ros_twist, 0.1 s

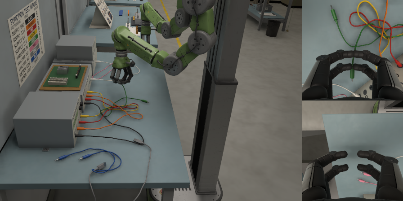R 254 -546 87, 0 0 -100, -2 100 0, 21, tips 19 -18 130, 18 18 131, -18 18 131, -18 -18 130. L 395 30 81, -2 11 -99, 74 67 6, 0, tips 19 6 128, 18 -4 129, -18 -8 131, -18 8 131. Base. Camera 354 1445 781, -7 -87 -49, -100 5 5

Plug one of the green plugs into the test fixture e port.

right_twist: {linear: {x: 0.003, y: -0.002, z: -0.002}, angular: {x: 0.00, y: 0.00, z: 0.00}}
right_gripper: {position: 0.021}
right_thumb: {thumb_x: 0.000, thumb_y: 0.000, thumb_z: 0.000}
right_index: {index_x: 0.000, index_y: 0.000, index_z: 0.000}
right_middle: {middle_x: 0.000, middle_y: 0.000, middle_z: 0.000}
right_ring: {ring_x: 0.000, ring_y: 0.000, ring_z: 0.000}
left_twist: {linear: {x: 0.120, y: -0.043, z: -0.030}, angular: {x: 0.13, y: -0.01, z: 1.56}}
left_gripper: {position: 0.000}
left_thumb: {thumb_x: 0.000, thumb_y: 0.000, thumb_z: 0.000}
left_index: {index_x: 0.000, index_y: 0.000, index_z: 0.000}
left_middle: {middle_x: 0.000, middle_y: 0.000, middle_z: 0.000}
left_ring: {ring_x: 0.000, ring_y: 0.000, ring_z: 0.000}
cmd_vel: {linear: {x: 0.000, y: 0.000}, angular: {z: 0.00}}
